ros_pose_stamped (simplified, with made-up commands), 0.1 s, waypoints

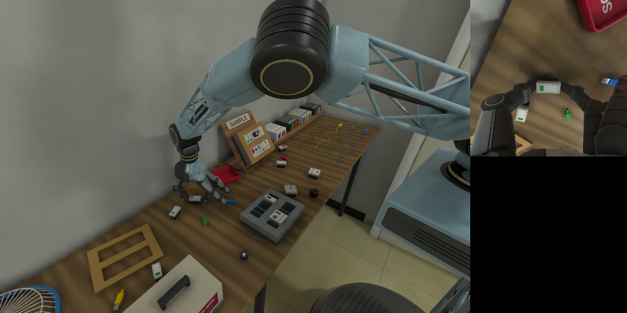R 714 407 833, 0 0 -100, -69 -73 1, 45, tips 0 -36 176, 30 125 157, 0 32 178, -30 120 161. Camera 87 687 1431, 67 -52 -53, -62 -79 -2
pose: {position: {x: 0.7144, y: 0.4069, z: 0.8325}, orientation: {x: 0.929, y: -0.371, z: -0.002, w: 0.002}}
gripper: {position: 0.0446}
thumb: {thumb_x: 0.0000, thumb_y: -0.0355, thumb_z: 0.1758}
index: {index_x: 0.0303, index_y: 0.1251, index_z: 0.1566}
middle: {middle_x: 0.0000, middle_y: 0.0324, middle_z: 0.1782}
ring: {ring_x: -0.0303, ring_y: 0.1205, ring_z: 0.1607}

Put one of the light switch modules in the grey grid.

pose: {position: {x: 0.7144, y: 0.4069, z: 0.8345}, orientation: {x: 0.928, y: -0.372, z: -0.001, w: 0.001}}
gripper: {position: 0.0261}
thumb: {thumb_x: 0.0000, thumb_y: -0.0263, thumb_z: 0.1738}
index: {index_x: 0.0303, index_y: 0.1181, index_z: 0.1627}
middle: {middle_x: 0.0000, middle_y: 0.0192, middle_z: 0.1743}
ring: {ring_x: -0.0303, ring_y: 0.1186, ring_z: 0.1627}
